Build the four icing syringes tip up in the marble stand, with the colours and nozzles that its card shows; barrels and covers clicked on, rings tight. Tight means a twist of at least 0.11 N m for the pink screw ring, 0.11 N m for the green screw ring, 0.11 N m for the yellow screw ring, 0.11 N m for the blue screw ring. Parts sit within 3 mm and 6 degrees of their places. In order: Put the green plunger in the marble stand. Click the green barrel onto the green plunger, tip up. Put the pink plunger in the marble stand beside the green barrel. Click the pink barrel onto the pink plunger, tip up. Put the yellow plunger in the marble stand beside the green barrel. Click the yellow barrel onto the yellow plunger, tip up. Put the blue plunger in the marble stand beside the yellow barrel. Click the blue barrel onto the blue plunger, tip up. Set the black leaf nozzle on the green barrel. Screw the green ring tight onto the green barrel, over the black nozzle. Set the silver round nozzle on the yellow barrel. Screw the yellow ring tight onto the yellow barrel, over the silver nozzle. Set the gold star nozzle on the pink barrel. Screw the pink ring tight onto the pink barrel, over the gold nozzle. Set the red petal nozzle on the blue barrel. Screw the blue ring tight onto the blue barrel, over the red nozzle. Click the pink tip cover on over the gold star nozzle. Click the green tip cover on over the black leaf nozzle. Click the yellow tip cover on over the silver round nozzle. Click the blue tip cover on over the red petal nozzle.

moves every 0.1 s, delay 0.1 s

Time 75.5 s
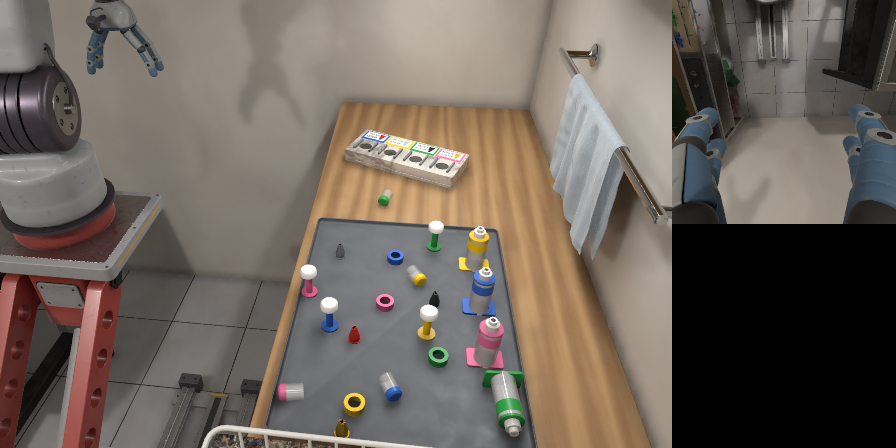C537 R379613554501600500401500512126t518426647i518574647m482574647r482426647e383490482

hold
B505500499
B517500495
B533500491
B547500487
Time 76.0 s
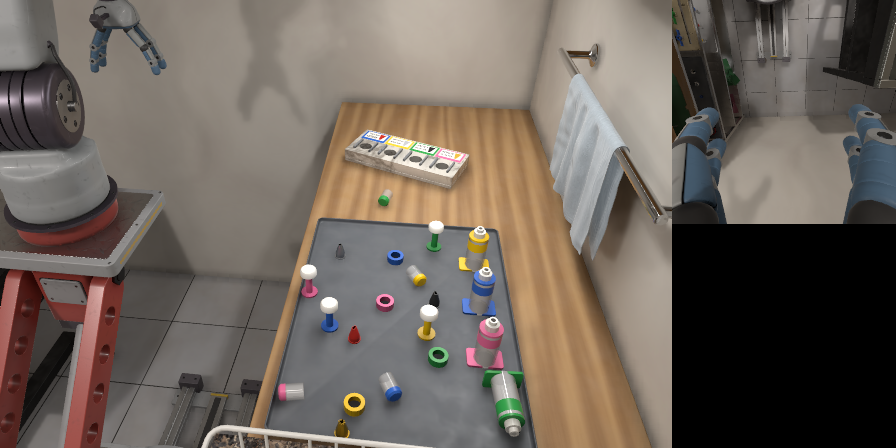C537 R381613558501600500401500513126t518426647i518574647m482574647r482426647e384490485

B555501485
B556502485
B551502487
B540502489
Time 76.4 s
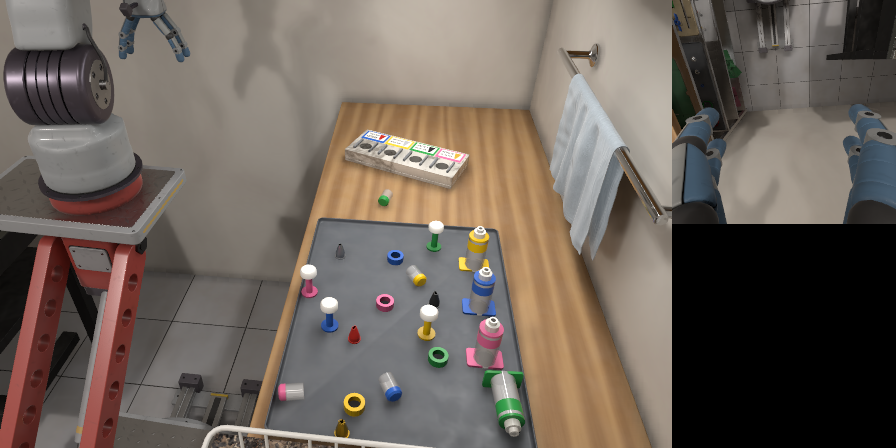C537 R390613580500600500402500517126t518426647i518574647m482574647r482426647e390490505

B524501493
hold
hold
hold
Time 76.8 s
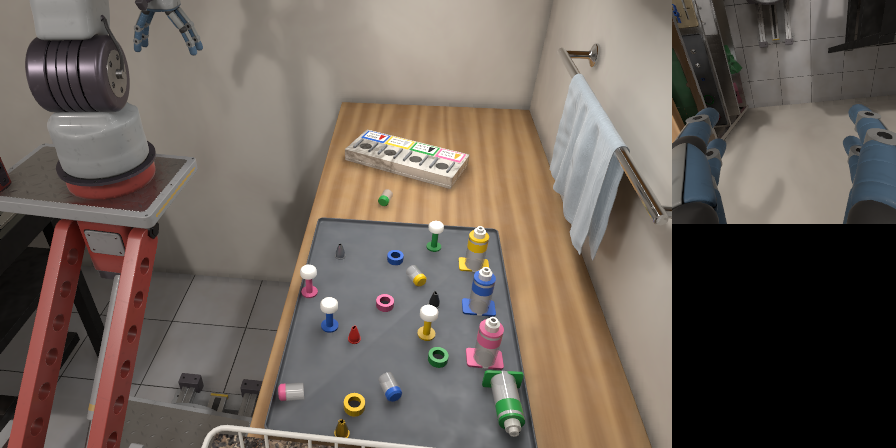C537 R395613588500600500402500519126t518426647i518574647m482574647r482426647e394490517

hold
hold
hold
R505501496500501500500t500503500i500498500m500498500r500502500
R513503491500502500500t500506500i500494500m500494500r500506500
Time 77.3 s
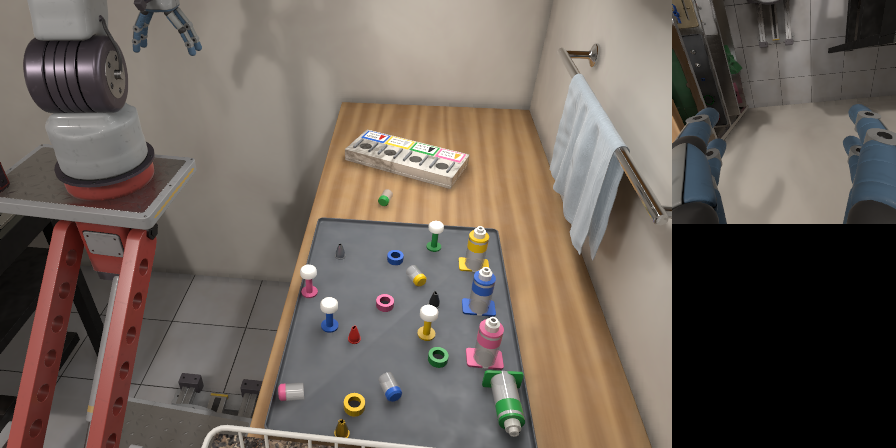C537 R394613588500600500402500519126t518426647i518574647m482574647r482426647e394490516

R526505481500505500500t500509500i500491500m500491500r500509500
R537508473500507500500t500510500i500490500m500490500r500510500
R546509467500509500500t500509500i500490500m500490500r500510500
R549510464500511500500t500507500i500490500m500490500r500510500
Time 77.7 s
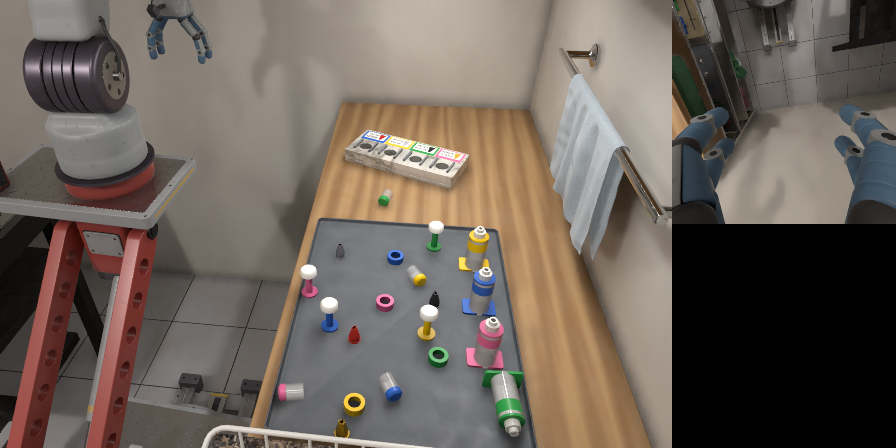C537 R406616579500600500404500527109t518438647i518563647m482563647r482437647e398488513

R551510463500512500500t500505500i500489500m500489500r500511500
R551510463500513499500t500505500i500489500m500489500r500511500
R551511463499513499500t500506500i500489500m500489500r500511500
R551511463499514499500t500507500i500489500m500489500r500511500
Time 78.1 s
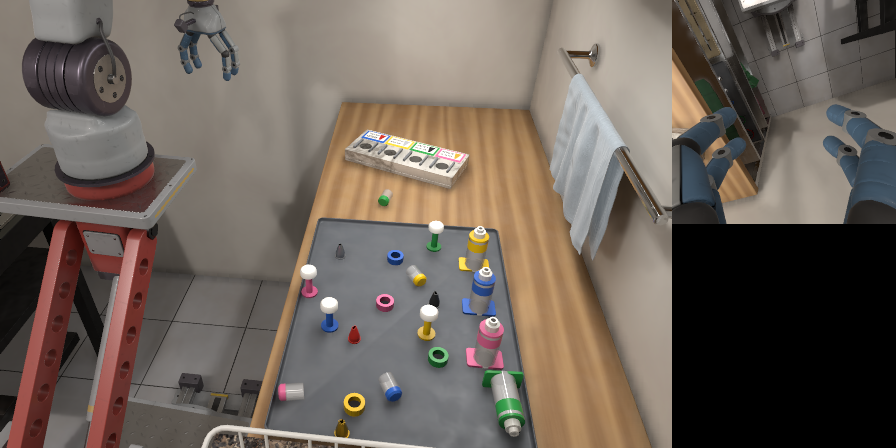C537 R428620564500600500410500543088t518445647i518550647m482550647r482450647e406486507

R551510463500515499500t500508500i500489500m500489500r500511500
R550510463500515499500t500508500i500489500m500489500r500511500
R551510463499515500500t500509500i500489500m500489500r500511500
R551511463499516500500t500509500i500495500m500495500r500505500
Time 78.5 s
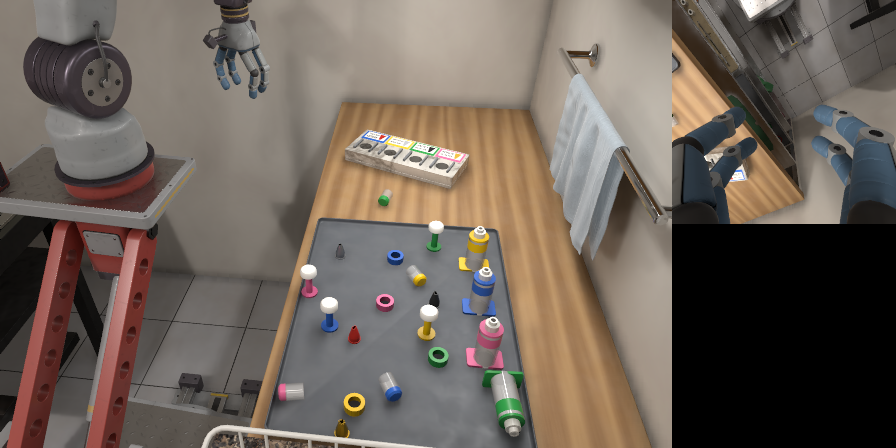C537 R449625549500600500421500561066t518455647i518537647m482537647r482463647e416486502

R551511463500516499500t500509500i500495500m500495500r500505500
R551511463500516499500t500509500i500496500m500496500r500504500
R551511463499516499500t500505500
R551510463499517499500t500506500
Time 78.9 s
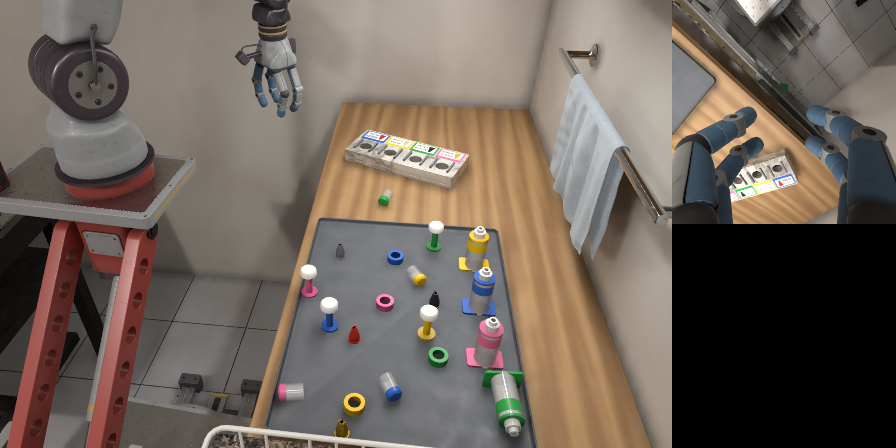C537 R470629533499600501437499578048t518466647i518530647m482530647r482470647e428489499

R551510463499517499500t500504499i500495499m500495499r500505499
R551511463500516500500i500500499m500500499r500500499
R551511464500516500500t500501500
R551511463499516499500i500502500m500502500r500498500
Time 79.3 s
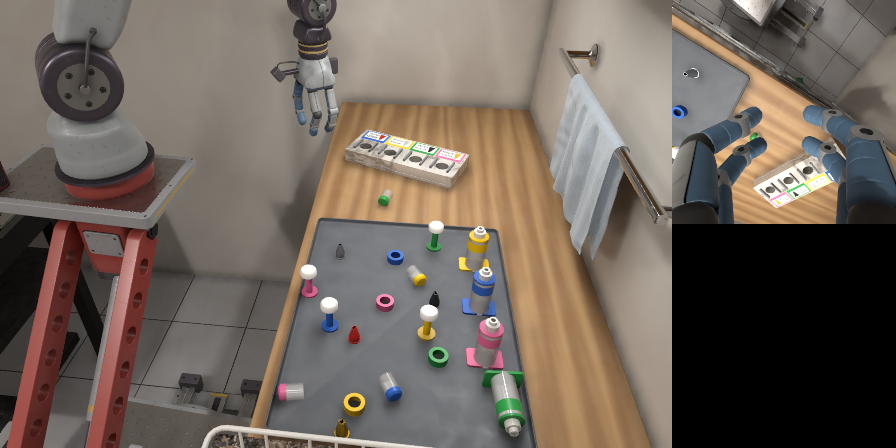C537 R491634518499600501458499591041t518471646i518528646m482528646r482472646e441493494

R550511463499515499500
R550510463500515499500
R551510463500515499500
R550511463499514500500
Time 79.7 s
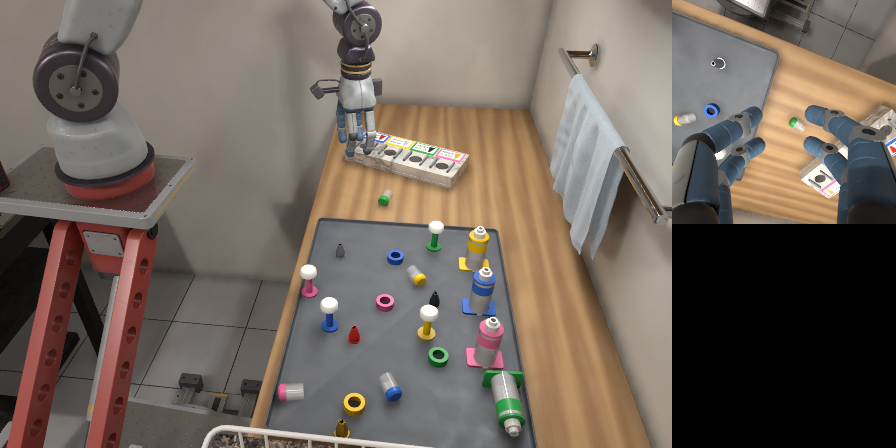C537 R512638503500600501479499598042t518471647i518529646m482529646r482471646e455500487

R550511463499514500500
R550511463500513499500
R550511463500512499500
R550511464500511499500
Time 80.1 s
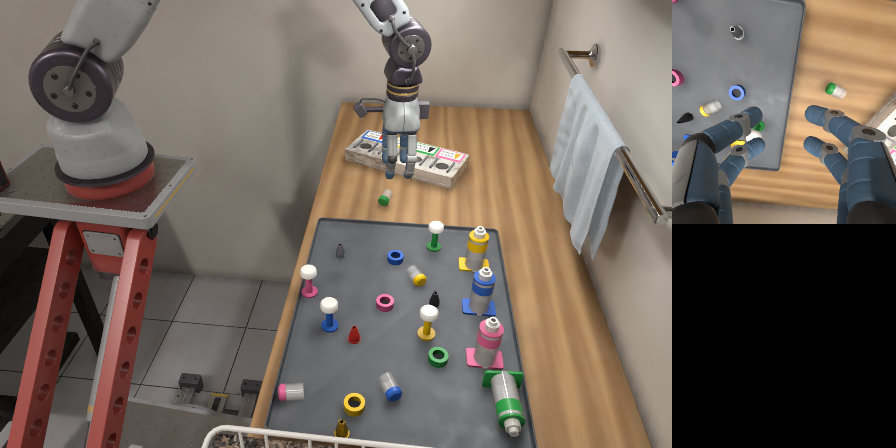C537 R533642487500600500498500600042t518471647i518529646m482529646r482471646e468510479

R546510467500510500500
R540508470500508500500
R529506479499505499500
R517504487499503499500
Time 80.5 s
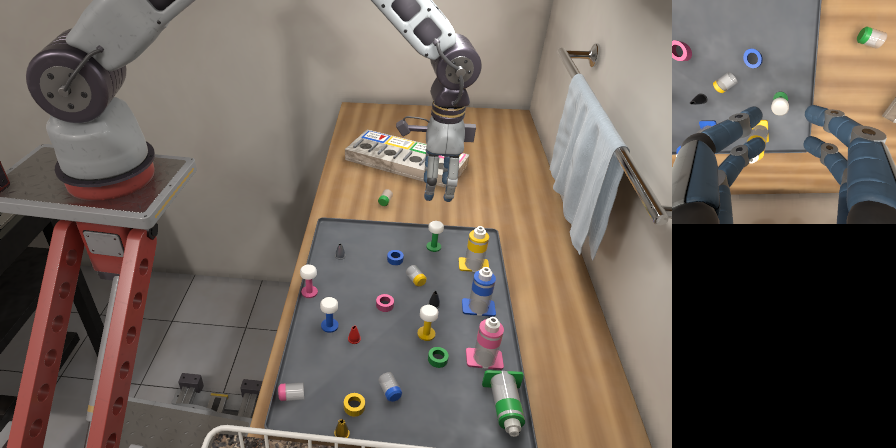C537 R552646474499600501512500599042t518471647i518529646m482529646r482471646e479522471

R507502495
hold
hold
hold
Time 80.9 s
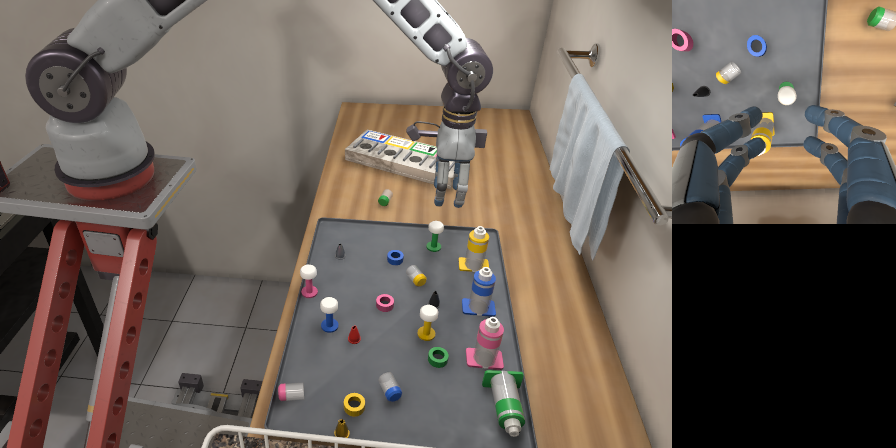C537 R555647472500600500513500599042t518471647i518529646m482529646r482471646e482525470

R500506501
R501515501
R502529502
R502537503
R502532503
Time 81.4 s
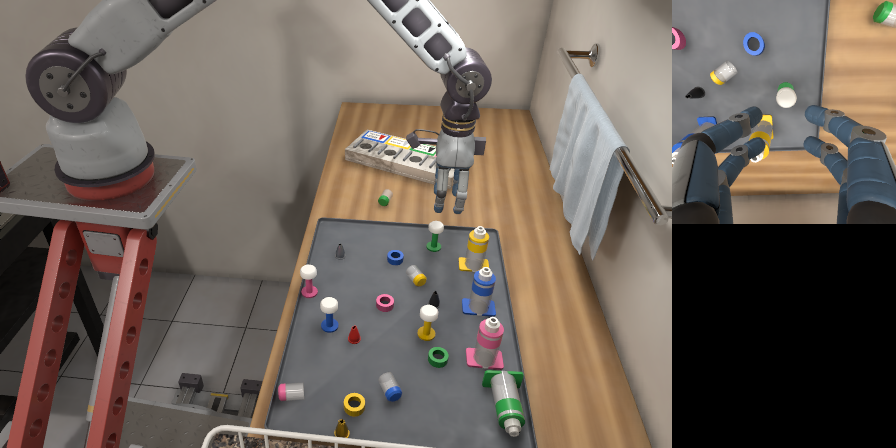C537 R555653472500600500513500599042t518471647i518529646m482529646r482471646e484529470

R501520502500500499500
R501509501
R500504500
hold
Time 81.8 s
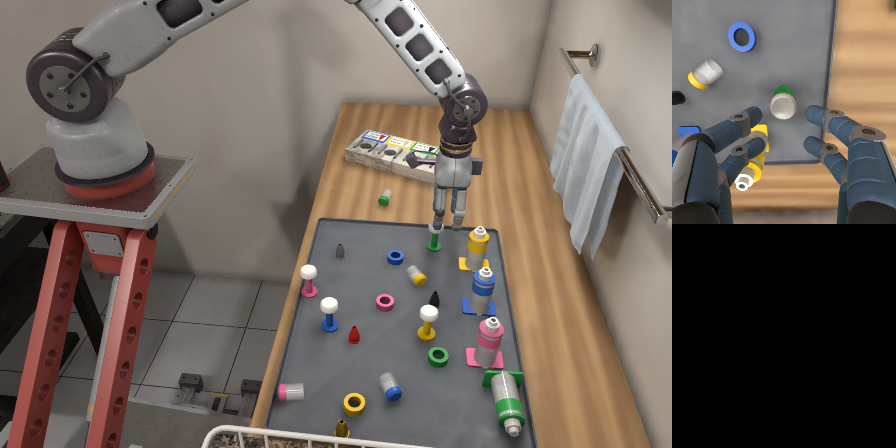C537 R556663473500600500513500599042t518471647i518529646m482529646r482471646e488535471

hold
R500507500
R500513500
R500516500
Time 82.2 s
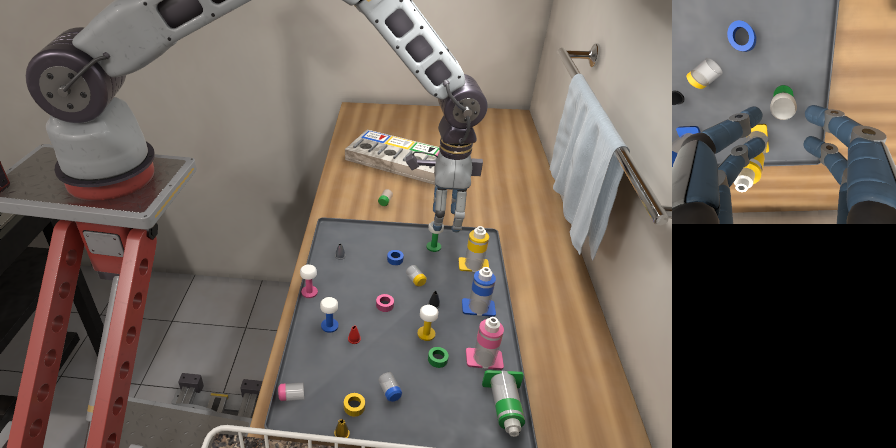C537 R556664473501600500513500599042t518471647i518529646m482529646r482471646e488536471

R500513500
R500509500
hold
R500500500
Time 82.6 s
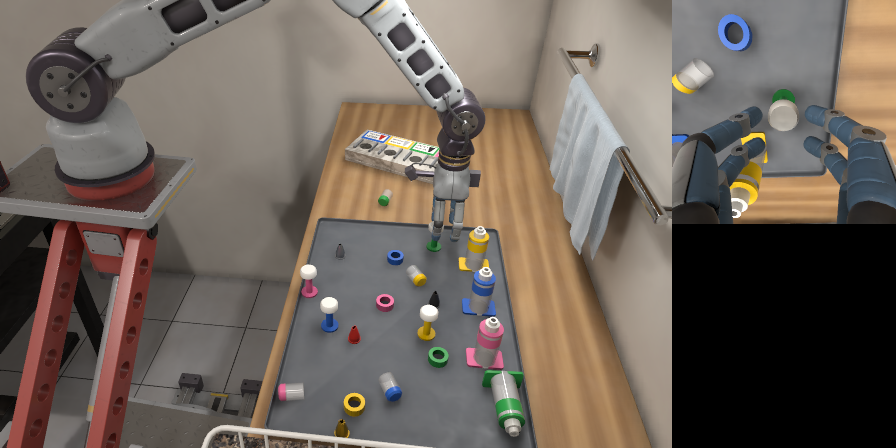C537 R556669473500600500513500599042t518471647i518529646m482529646r482471646e490540471

hold
Rt500502500i500499500m500499500r500501500
Rt500505500i500495500m500495500r500505500
Rt500505500
Rt500505500i500495500m500495500r500505500
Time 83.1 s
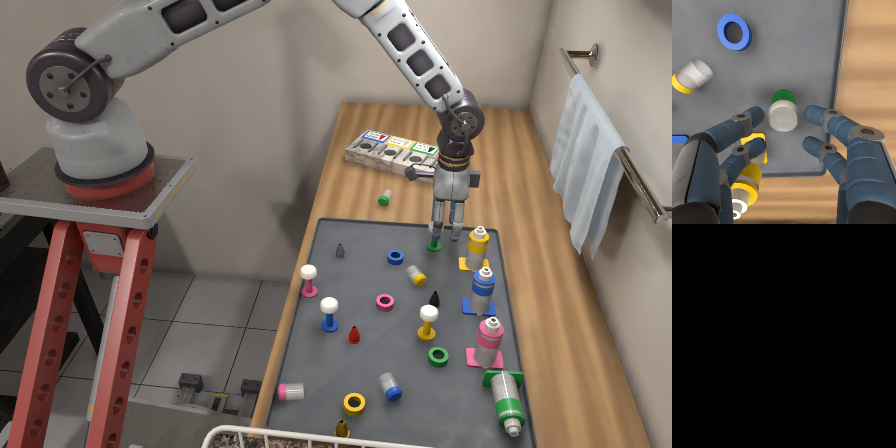C537 R556669473500600500513500599036t518474647i518527646m482527646r482473646e490540471

Rt500505500i500496500m500496500r500505500
Rt500505500i500496500m500496500r500504500
Rt500503500i500495500m500496500r500504500
Rt500500499i500501500m500496500r500504500
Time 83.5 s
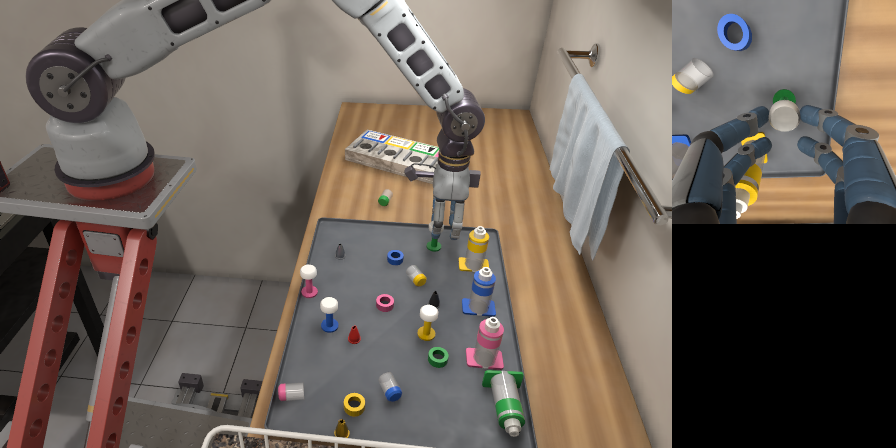C537 R556669473500600500513500599028t518479647i518523647m482522646r482479646e490539471

Rm500496500r500504500
Rm500496500r500504500
Rm500496500r500504500
Rt500499500m500496500r500504500
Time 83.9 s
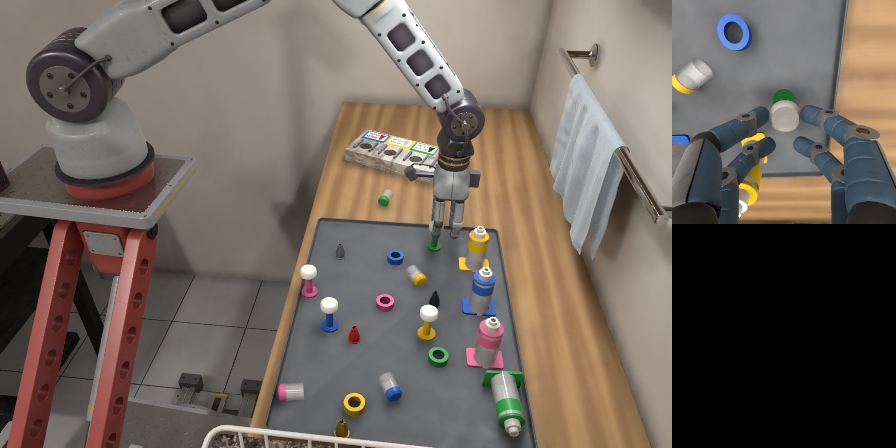C537 R556669473500600500513500599030t518479646i518525647m482517646r482483646e490539471

Rm500496500r500504500
Rm500496500r500504500
Rm500496500r500505500
Rm500496500r500505500
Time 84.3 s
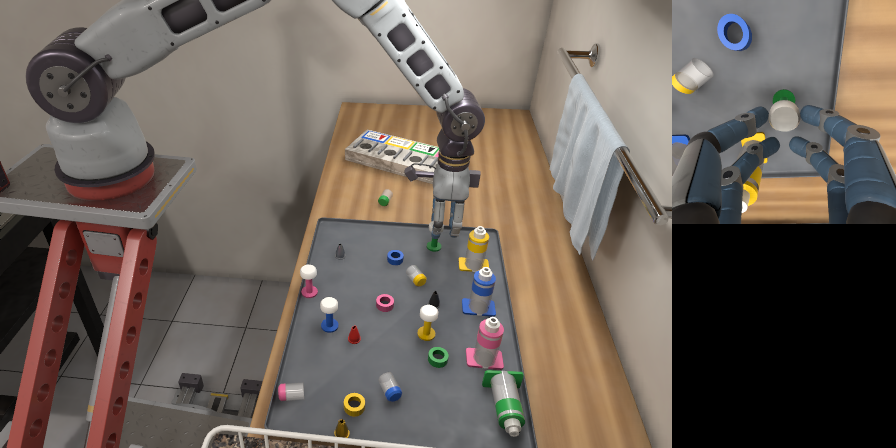C537 R556669473500600500513500599031t518478646i518525647m482512646r482488646e490540471

Rm500495500r500505500
Rm500495500r500505500
Rm500495500r500504500
Rt500502500i500496499m500497499r500503499
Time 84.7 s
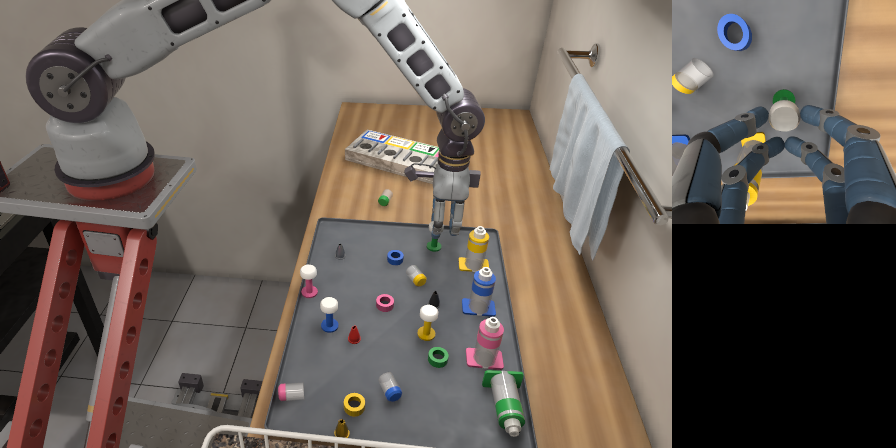C537 R556669473500600500513500599031t518478646i518525647m482508647r482493647e490540471

Rt500507498i500489497m500491495r500509495
Rt500502500i500497500m500497499r500503499
Rt500502499i500497499m500495498r500505498
R500497502t500506498i500491497m500489495r500511495
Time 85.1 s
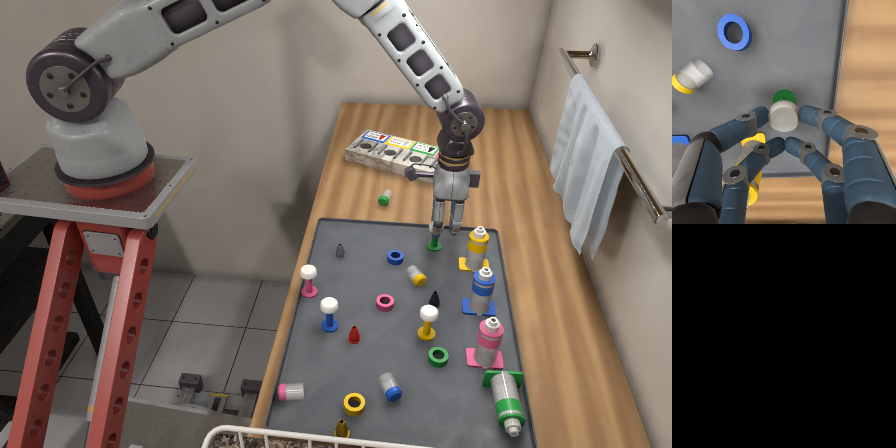C537 R556669473500600500513500599028t518479646i518523646m482507646r482494647e490540471

R500491505t500511497i500484495m500483492r500517492
R500484517500499500500t500511497m500483492r500517492
R500481534500496500500t500511496i500485495
R499483551500494500500i500485495
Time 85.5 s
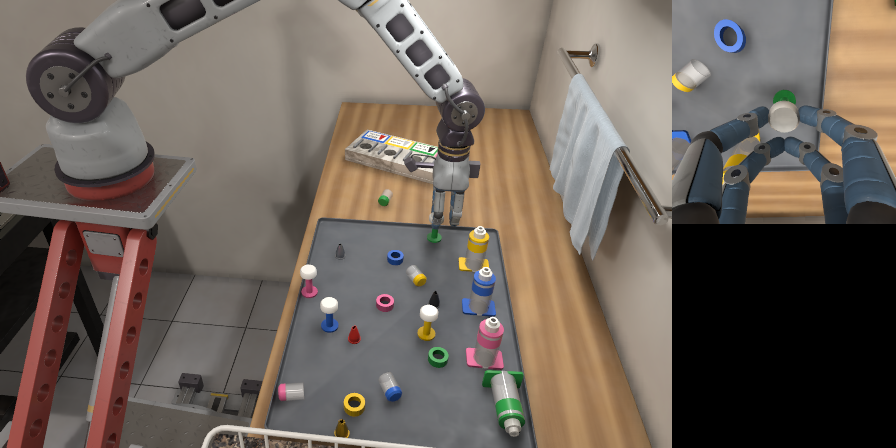C537 R556665478501600500512500599026t518480646i518521646m482506646r482495646e489537472

R499487561500492501500m500483492
R499491565500490501500
R500493566501489500500
R499494566501489500500
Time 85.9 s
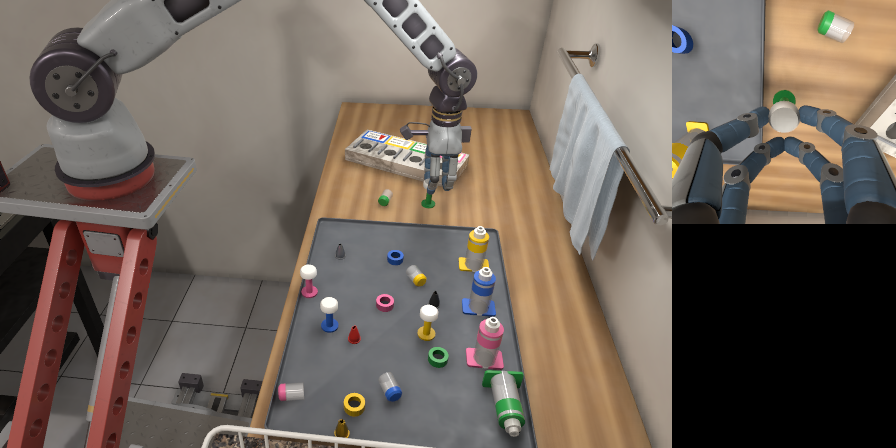C537 R555660503500600500499500600025t518480646i518521646m482506646r482495646e486535486

R499494566500489500500
R499494566500489500500
R500494566501489500500
R500497563501491500500
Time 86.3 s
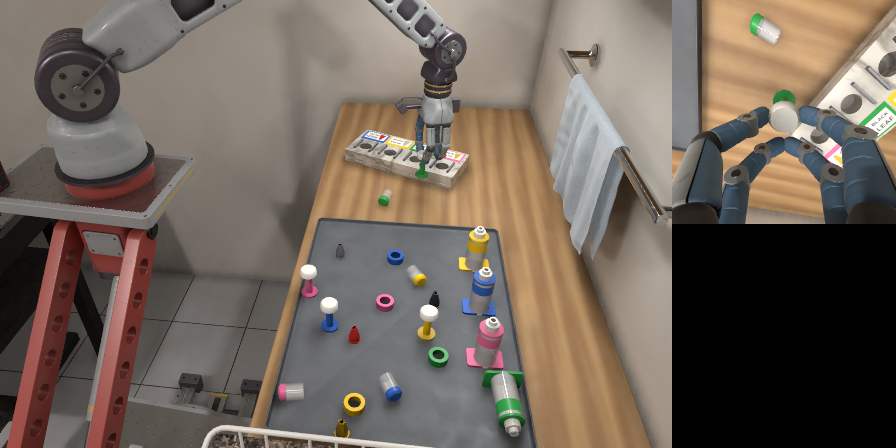C537 R555657531500600500484500599025t518480646i518521646m482505646r482495646e484539501

R499500559500492500500
R499504545500495500500
R499506527501497500500
R500506512
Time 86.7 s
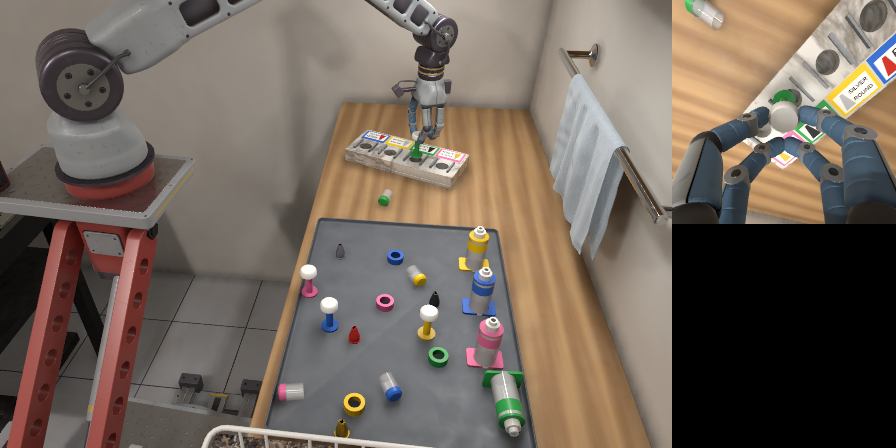C537 R554657552500600500474500597025t518480646i518521646m482505646r482495646e482547514

hold
hold
hold
hold
